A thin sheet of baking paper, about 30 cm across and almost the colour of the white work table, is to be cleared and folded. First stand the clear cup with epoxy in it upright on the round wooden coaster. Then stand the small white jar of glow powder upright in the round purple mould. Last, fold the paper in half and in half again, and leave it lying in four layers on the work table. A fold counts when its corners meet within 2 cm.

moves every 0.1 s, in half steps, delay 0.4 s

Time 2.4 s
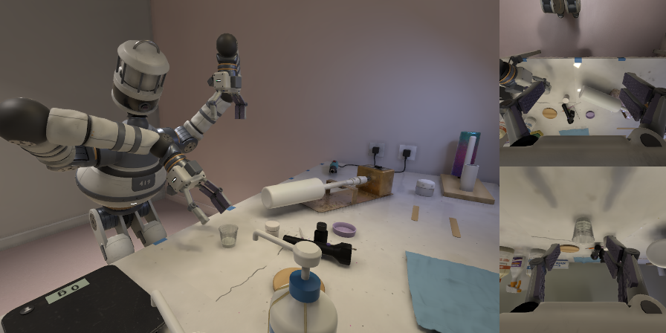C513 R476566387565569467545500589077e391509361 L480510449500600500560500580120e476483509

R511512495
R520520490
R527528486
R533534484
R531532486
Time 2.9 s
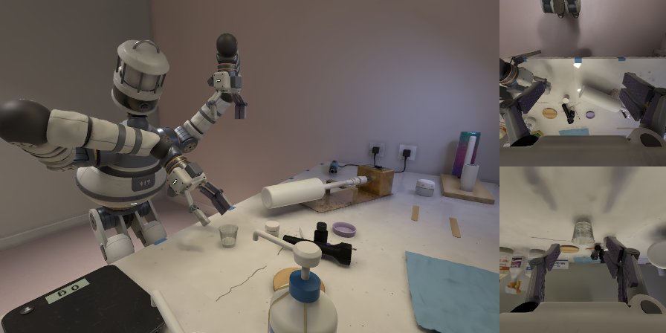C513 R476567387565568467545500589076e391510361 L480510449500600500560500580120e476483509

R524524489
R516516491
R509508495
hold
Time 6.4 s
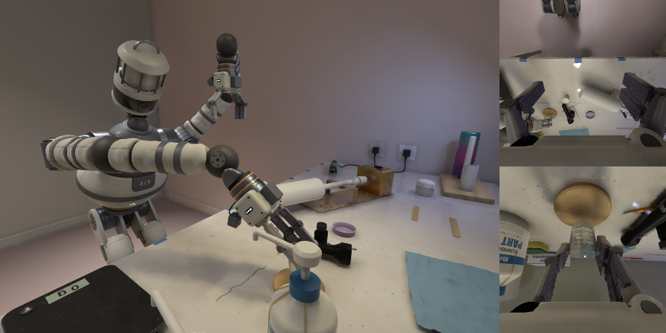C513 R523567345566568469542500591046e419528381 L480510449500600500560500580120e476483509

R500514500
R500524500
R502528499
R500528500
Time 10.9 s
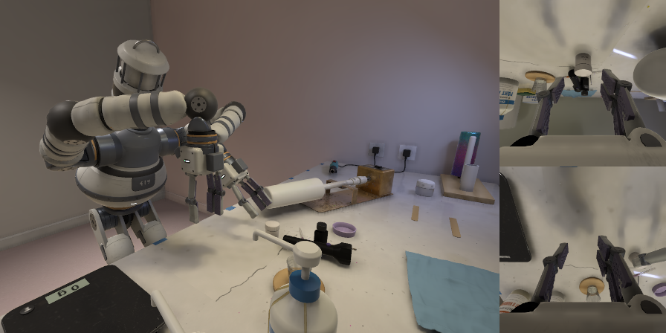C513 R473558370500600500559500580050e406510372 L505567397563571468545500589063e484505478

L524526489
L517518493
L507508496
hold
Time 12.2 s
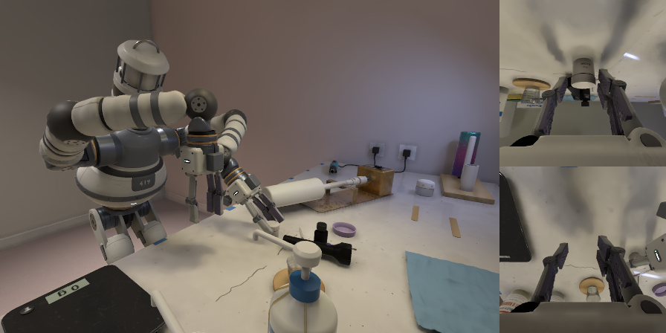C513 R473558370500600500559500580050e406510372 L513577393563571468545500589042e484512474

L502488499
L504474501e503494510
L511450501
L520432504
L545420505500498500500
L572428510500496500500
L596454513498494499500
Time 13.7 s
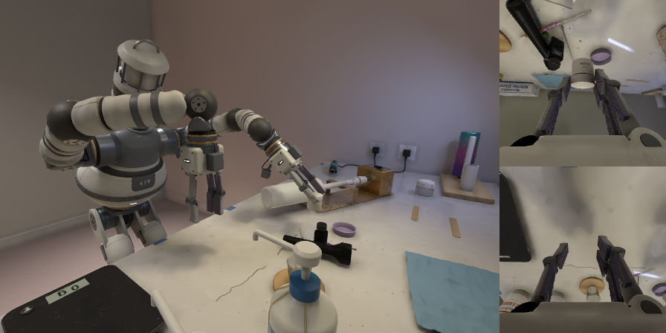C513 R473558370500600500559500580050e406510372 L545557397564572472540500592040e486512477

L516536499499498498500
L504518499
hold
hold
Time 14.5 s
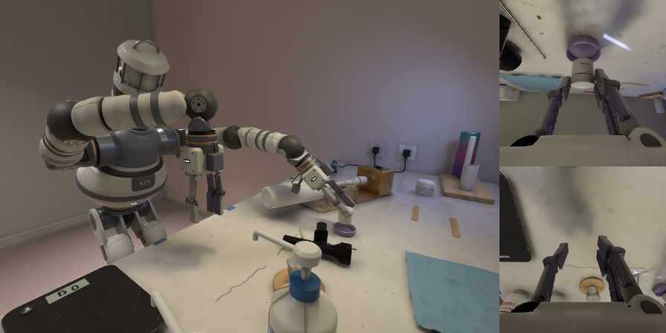C513 R473558370500600500559500580050e406510372 L565569400566571473537501593040e484527467

L498530499
L498528499
L498520501
hold
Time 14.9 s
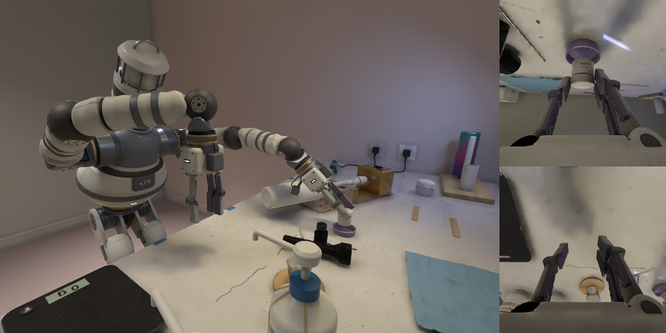C513 R473558370500600500559500580050e406510372 L565571400566571474537500593040e484528468

L500502500500500500518
L500500500
hold
hold
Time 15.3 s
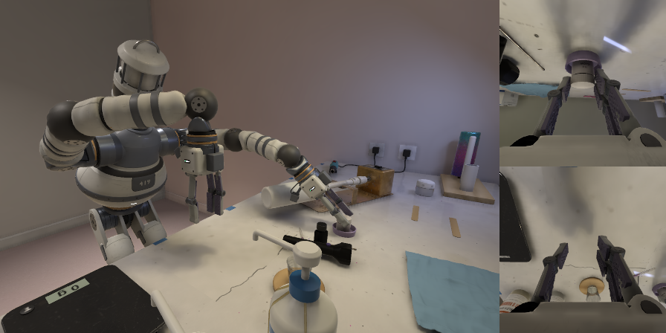C513 R473558370500600500559500580050e406510372 L565576400566571474537500593040e485530468

hold
hold
hold
hold
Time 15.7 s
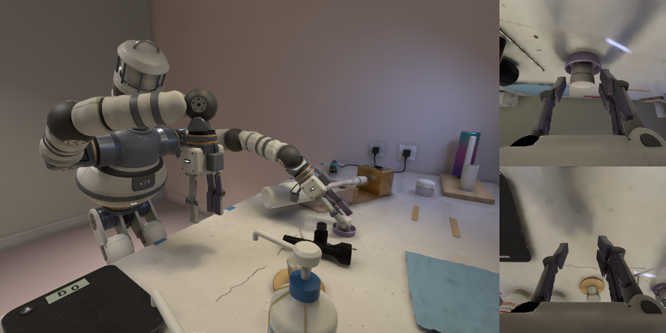C513 R473558370500600500559500580050e406510372 L565576400566571474537500593059e485530468

R506504507 L494492502
R513510517 L489478503
R525518534 L478458511
R535530546 L469442514501500502493e517448541
R538550551 L467422516e509442543
R533566546 L469408514501500502480e502444533
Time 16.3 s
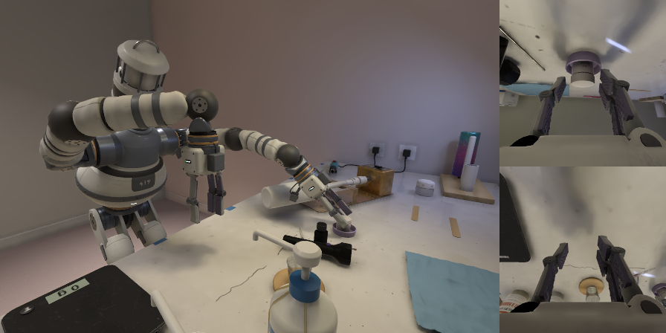C513 R474558371500600500559500580050e407510372 L564575400566570474537500593059e485529469

R524572530 L471396513e495442526
R513572517 L471394513502500499471e490446522
R506554507 L467408516502504499500
R501536504 L463430522502508501500
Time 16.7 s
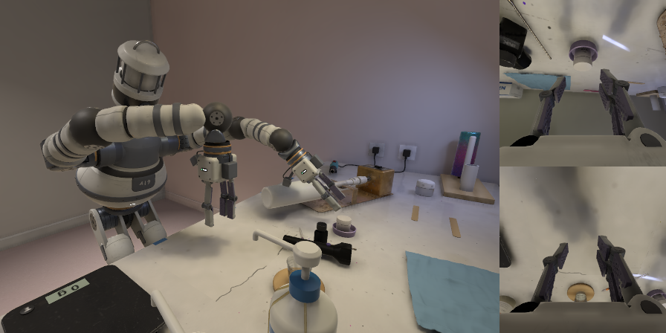C513 R481566380500600500559500580050e413513377 L558562403566570473537501593059e488519477

R501514502 L463450524503518503497
L465470521504530505494
L467482521506538505500
L463486524505540503497
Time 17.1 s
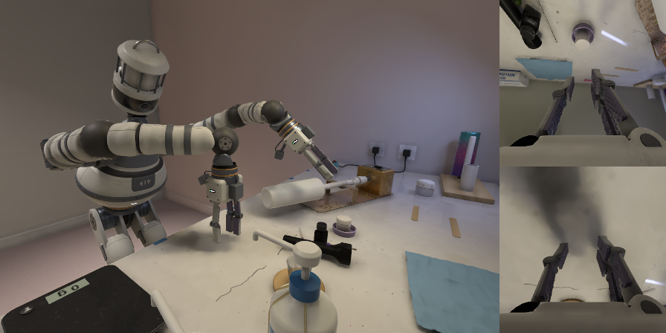C513 R483579384500600500559500580050e416519379 L552542406566570473539500592030e487508482

L458488527505540503500
L456492528506540505497e513510563
L456492528506540505500
L457494530506538505496
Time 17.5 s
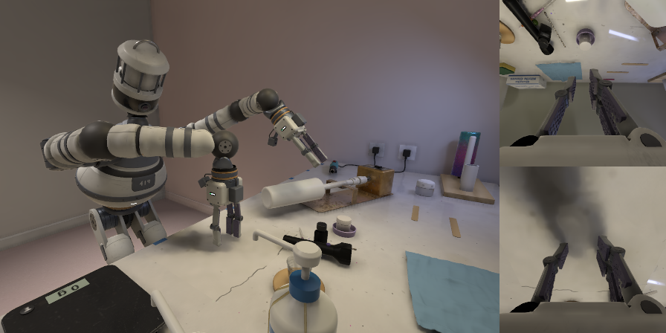C513 R483580384500600500559500580050e416520378 L544536411557572462557498582021e488502494

L455494530506540505500
L453494531506540505497
L455496530506540505500
L453494531506540505500
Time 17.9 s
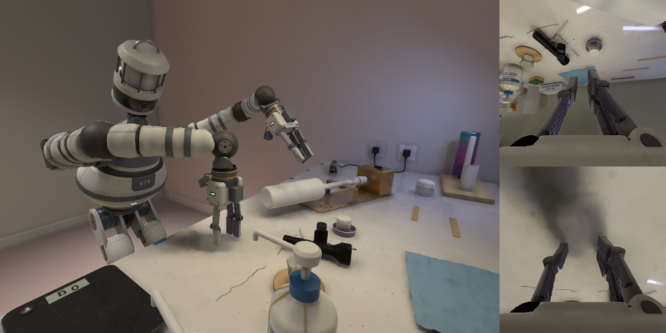C513 R483580384500600500559500580050e416520378 L535534416544575450577497564015e491503507

L455496530506540505500
L454494528505540503497
L455496530505540503500e504516520
L453494531506540505495e503516518
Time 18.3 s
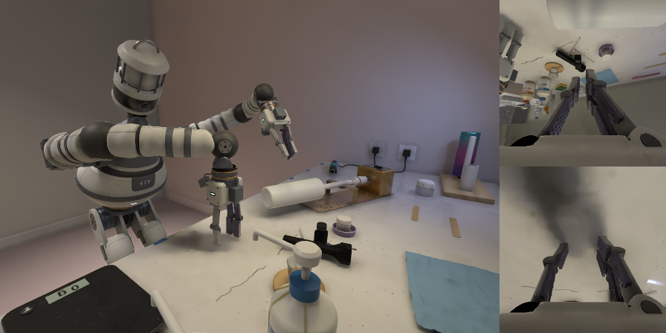C513 R483580384500600500559500580050e416520378 L526533422528577443591497541011e491505517

L455496530506540505500e502512514
L458494527506538505500e501508510
L467498522505528503500
L477498515503520503500
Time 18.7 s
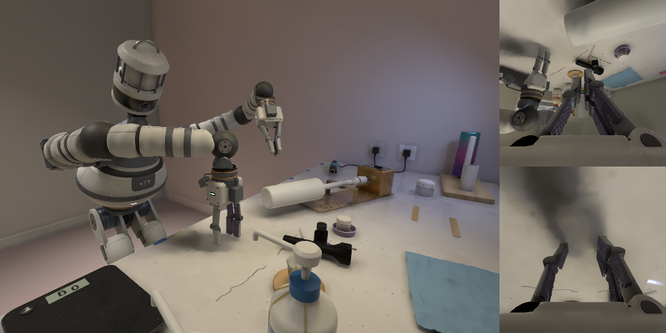C513 R483580384500600500559500580050e416520378 L517532429511580440599498514002e491508523

hold
L496498501
L500498500500502500500
hold
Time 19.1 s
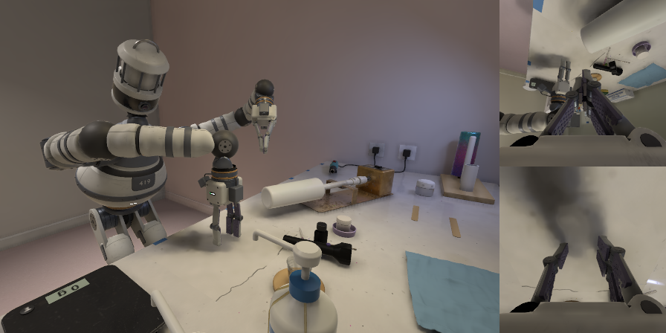C513 R483580384500600500559500580050e416520378 L509531434496582442600499492000e491509526

L500500500
R500502500
R499506498
R499510498
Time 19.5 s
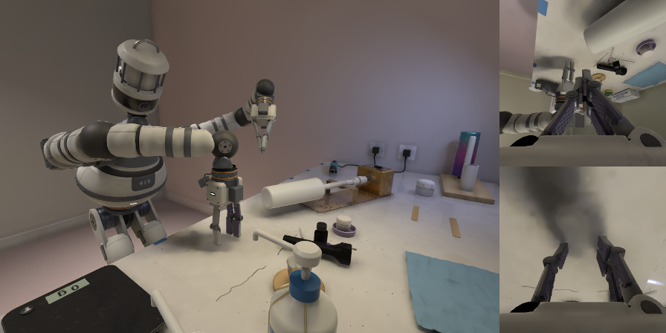C513 R483580384500600500559500580050e416520378 L508530434493582443599500488000e491510526

R500512500
R500512500
R500512500
R500512500
R500500500
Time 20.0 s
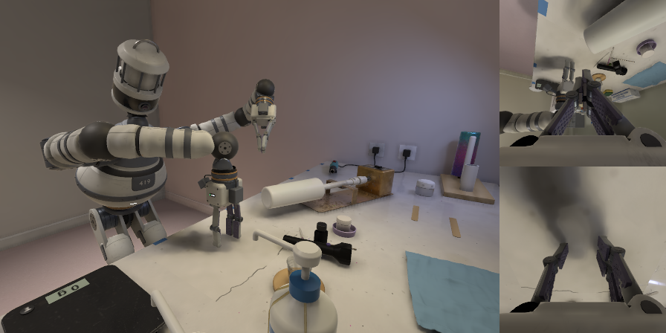C513 R483581384500600500559500580050e416520378 L508530434493582443599500488000e491510526

hold
hold
hold
hold
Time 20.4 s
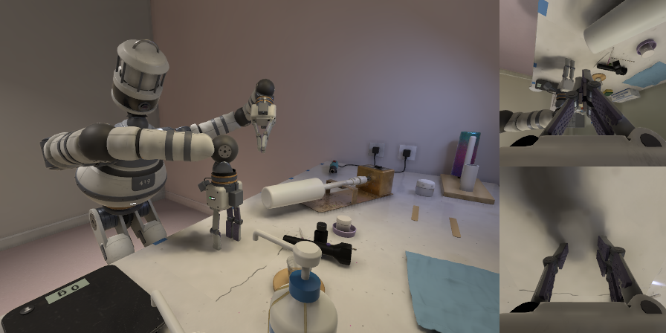C513 R483583384500600500559500580050e416521378 L508530434493582443599500488000e491510526

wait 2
R500502500
R500504500502502501500
R495506506502506501500
R488506514500510500500
R475504528500520500500
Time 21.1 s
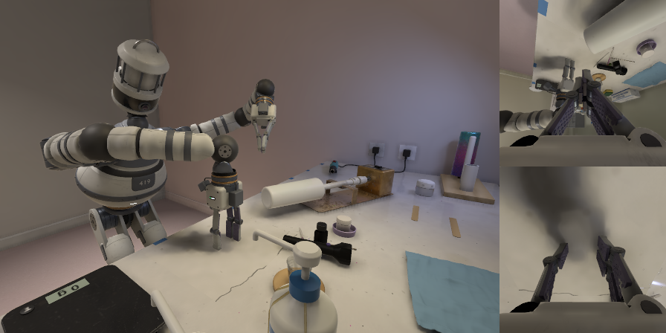C513 R483582384500600500559500580050e416521378 L508530434493582443599500488000e491510526

R463504538501528502500
R460504541502532501500
R463504538502534501500
R470504532501536502500e486494488
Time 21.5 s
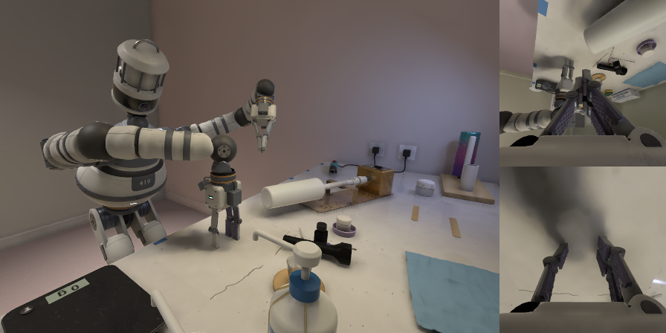C513 R482582385500600500563500577050e415520377 L508530434493582443599500488000e491510526

R473504527501538502500
R474504525502540501500
R476504524502538501500
R481504520501530502500
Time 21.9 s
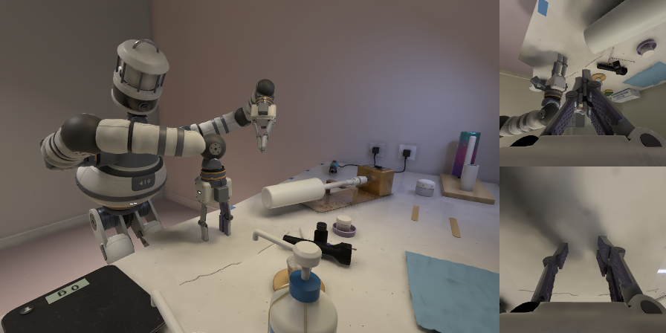C513 R475582393500600500579500561050e411516373 L508530434493582443599500488000e491510526

R488504514501520502500
R493504506502512501500
R497504503
hold
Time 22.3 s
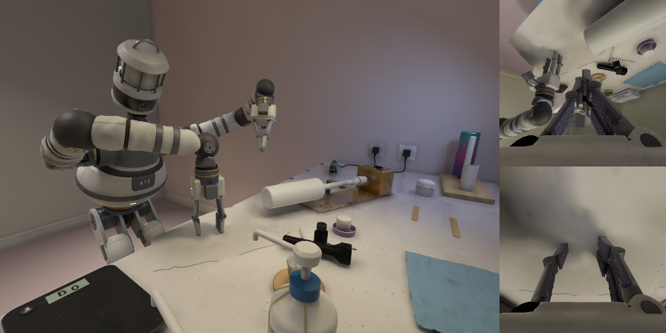C513 R470583398500600500592500538050e408514372 L508530434493582443599500488000e491510526

hold
hold
R500494500
R498482501500500500506
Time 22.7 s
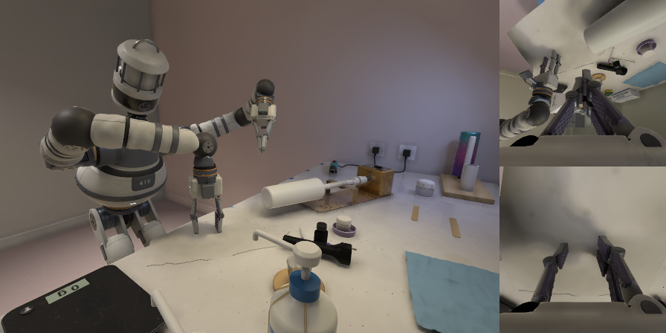C513 R469582399500600501595500532050e408513372 L508530434493582443599500488000e491510526

R496460499
R491448497499500498510e484476496
R483456493505498488500e461482474
R474478489511498476514e432494449
R462492486514498469500e412504437
R456502486515500468500
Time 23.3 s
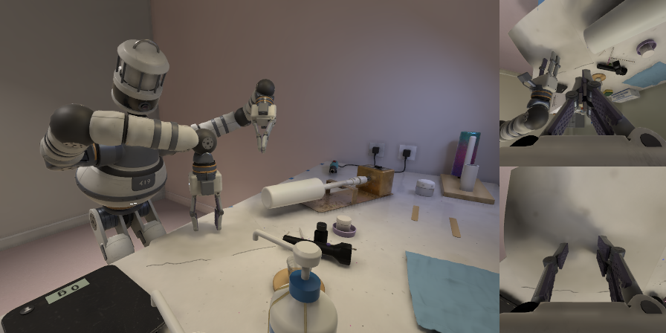C513 R468579399500600501595500532050e407511372 L508530434493582443599500488000e491510526

R454506485515498468500
R451506483515498466500
R449504484515498466500
R447504485515498468500
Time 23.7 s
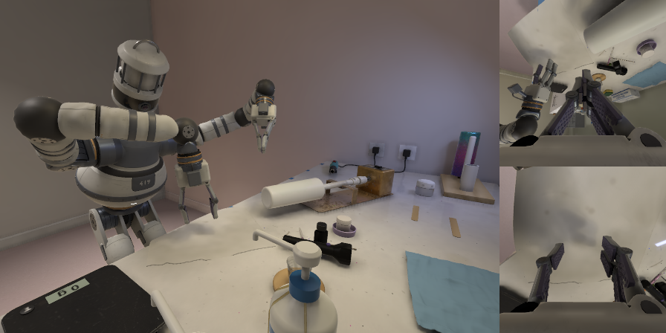C513 R463573397515599506593484532064e395508363 L508530434493582443599500488000e491510526

R447506485515498468500
R447508483515498468500
R440508481515498466500
R435510478514498469500
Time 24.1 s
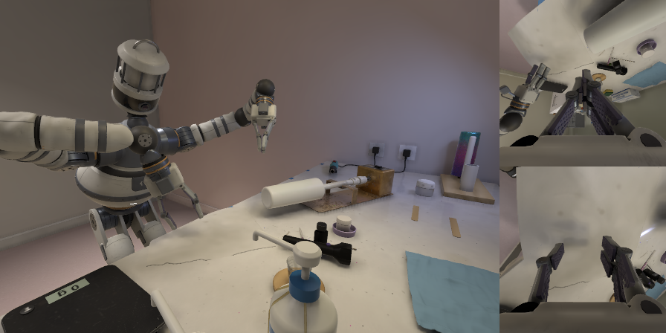C513 R454573394538591516586459530064e373514353 L508530434493582443599500488000e491510526

R437510477514498469500
R440510481516498470500
R445508483514498471500
R447508485513498473500
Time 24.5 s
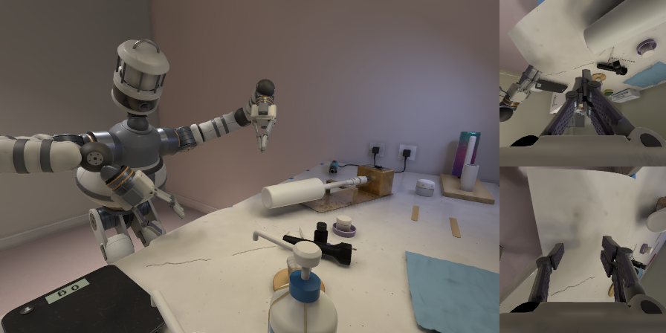C513 R442575390558577526573437526064e346525350 L508530434493582443599500488000e491510526

R458506486509498481500
R474504489505500488500
R488502495
hold
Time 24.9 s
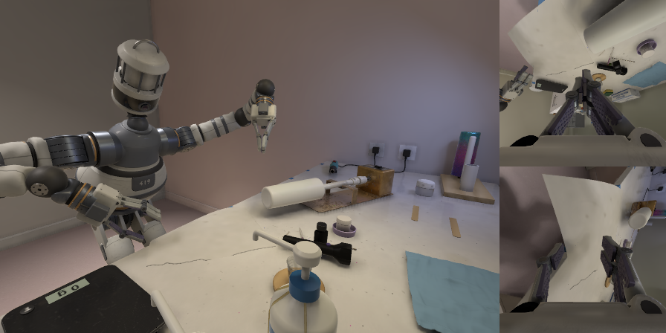C513 R430576386573559534556420519064e321536359 L508530434493582443599500488000e491510526

R500500500500498500500
hold
hold
hold
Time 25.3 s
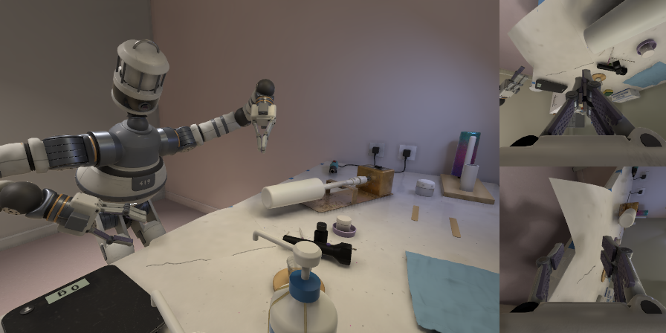C513 R423577384579550536547413516064e311539366 L508530434493582443599500488000e491510526

R507504504
R514510506
R524516511
R529520514
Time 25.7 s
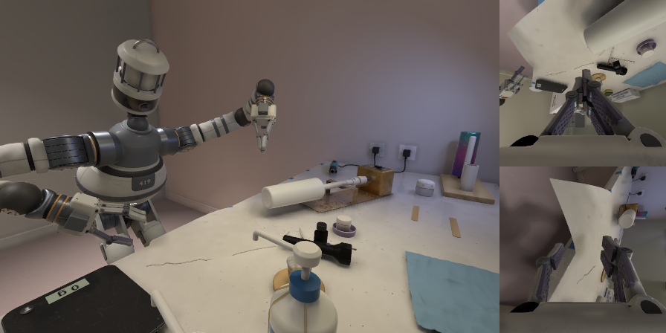C513 R423577384578550537547413516064e311539366 L508530434493582443599500488000e491510526

R534522515
R533520513
R526518511
R517512509500502500478
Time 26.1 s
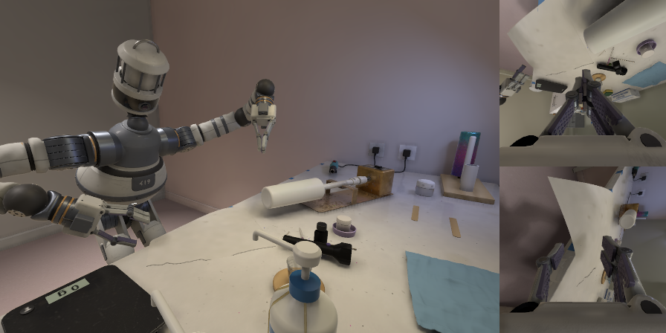C513 R426579385578550537547413516064e314538363 L508530434493582443599500488000e491510526

R508504506
R503498503500500500460
R500494500500500500460
R499492498500500500460
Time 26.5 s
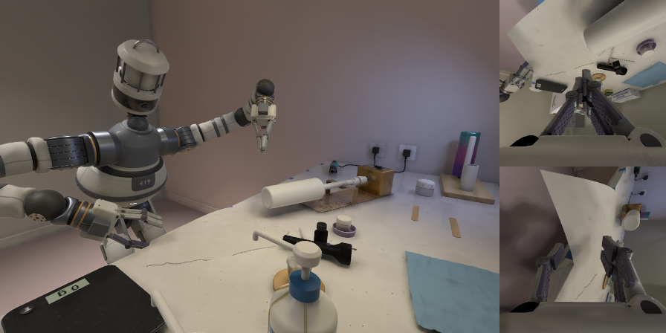C513 R433583388578550537547413516064e323537358 L508530434493582443599500488000e491510526

R500492500500500500460
R500492500500500500463
R500494500
R500496500
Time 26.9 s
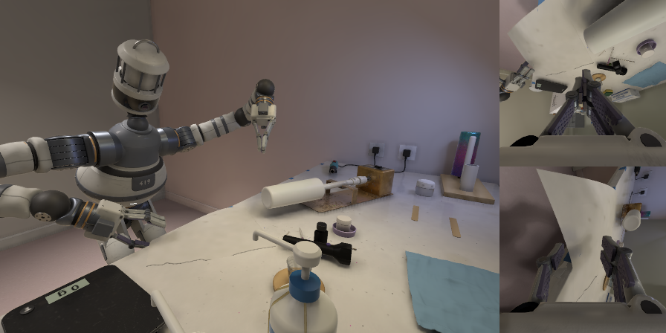C513 R434583389579550537547413516058e324536357 L508530434493582443599500488000e491510526

hold
hold
hold
hold
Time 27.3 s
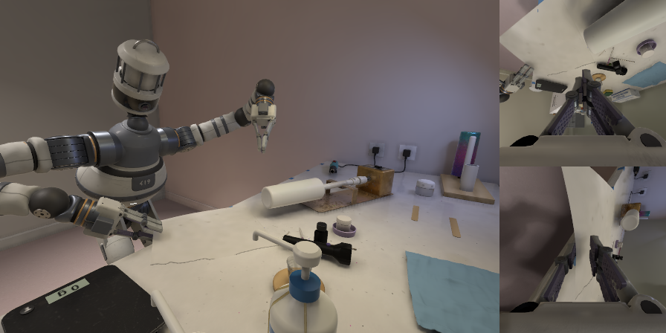C513 R434582389579550537547413516024e324536357 L508530434493582443599500488000e491510526

hold
R505492496499498502500
R510480491
R518460482497496505500
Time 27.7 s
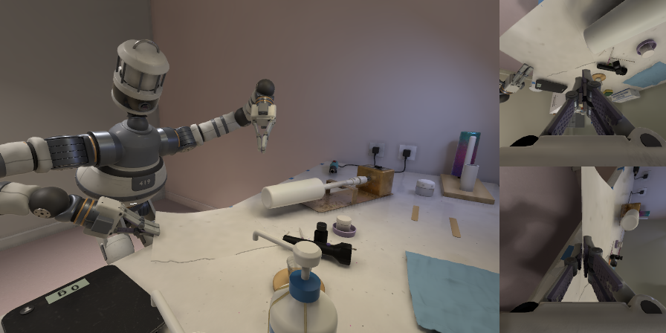C513 R434581389579550537547413516001e324536357 L508530434493582443599500488000e491510526

R524442476497494509500
R533422469495492512500
R538408468494492514500
R541402469492490515500e565456478
R540400473491488517500
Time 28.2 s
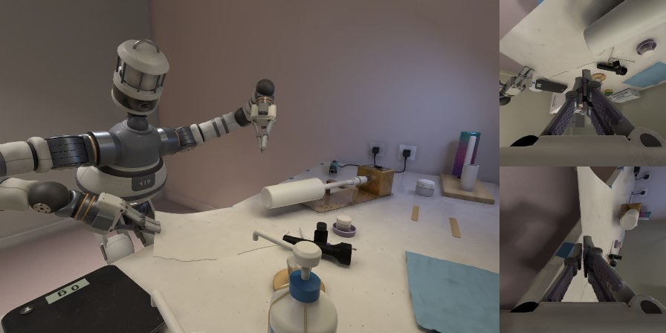C513 R435577387577552538549415518001e326535356 L508530434493582443599500488000e491510526

R540400482489482518500
R542398487485478521500
R540404494485474521500
R540408500484474522500
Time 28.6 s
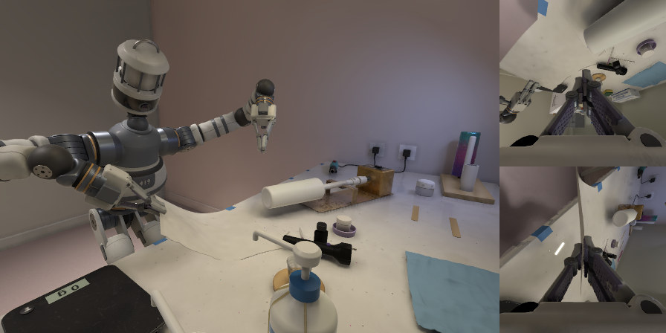C513 R443560381569561539556421524001e336527352 L508530434493582443599500488000e491510526

R542410508484472522500
R546412515484472522500e625432546
R553416524486474517500e626444558
R559420528487474512500
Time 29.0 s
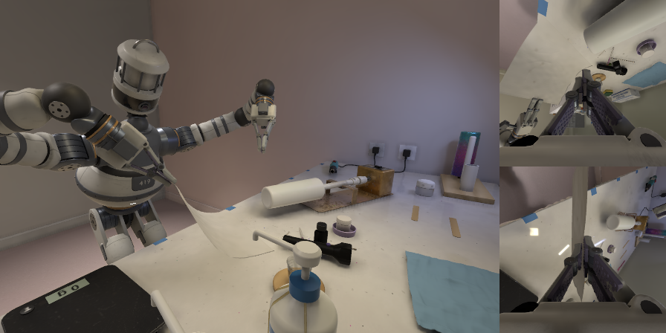C513 R451539378553573543562432540001e355513351 L508530434493582443599500488000e491510526

R559432528490476507500
R552444528493480504500
R537464520494488502500
R524480511494494502500
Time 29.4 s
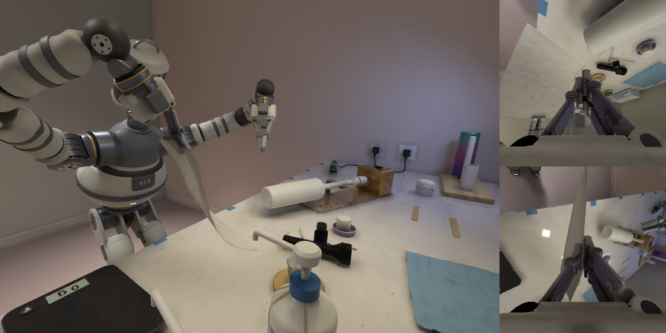C513 R459520381533584544561446558001e379500360 L508530434493582443599500488000e491510526

R511494503496498501500
R506500500
hold
hold
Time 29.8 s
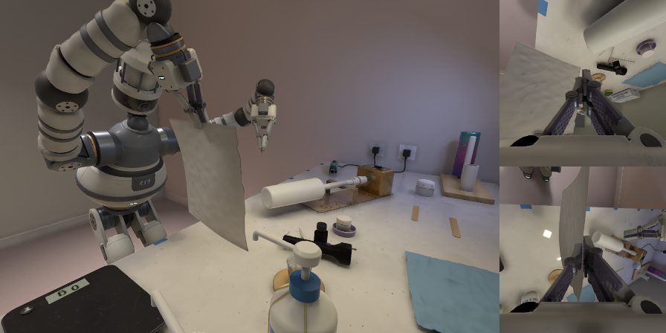C513 R469508387522587544554452569001e401493378 L508530434493582443599500488000e491510526

hold
hold
hold
hold
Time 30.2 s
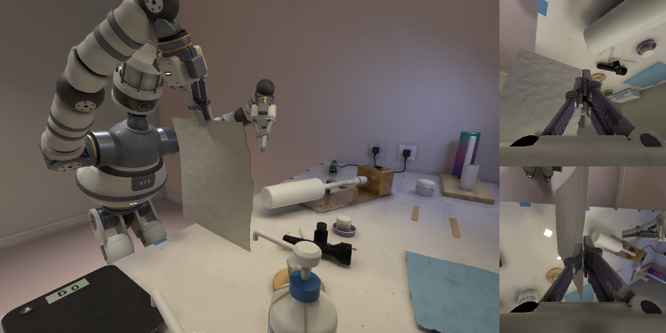C513 R471507388521588543553453570001e405493383 L508530434493582443599500488000e491510526

hold
R507502508
R515504521
R529512539
